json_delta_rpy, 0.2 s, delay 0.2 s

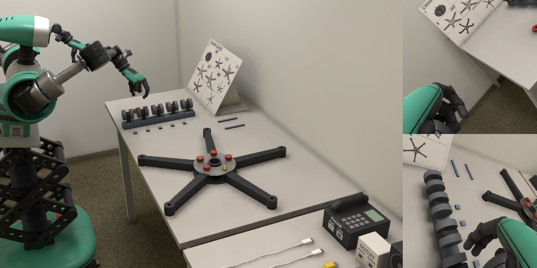R 547 19 137, 0 1 -100, 72 -70 0, 45, tips 15 17 124, 24 77 125, 6 77 125, -10 40 66, -21 39 60. L 356 462 182, 1 1 -100, -97 26 -1, 21, tips 17 -22 107, 17 -72 108, 7 -44 75, -9 -40 66, -22 -39 60. Base. Camera 118 -1948 954, 31 83 -46, 93 -36 -3

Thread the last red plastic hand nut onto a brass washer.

{"right": {"position": {"x": -0.4, "y": 38.0, "z": -8.0}, "rotation": {"roll": 0.1, "pitch": 0.2, "yaw": 14.5}}}
